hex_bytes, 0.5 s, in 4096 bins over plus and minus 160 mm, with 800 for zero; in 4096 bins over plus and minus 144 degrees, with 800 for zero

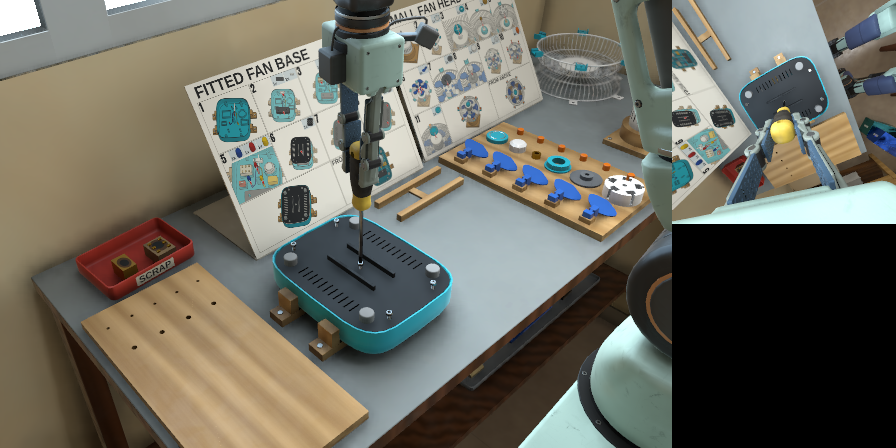R 27 447 743, 0 100 0, 49 0 -87, 31. Base. Camera 1469, -1 59 81, 100 1 0

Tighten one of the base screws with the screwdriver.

8038057908008006C5D6F800800800
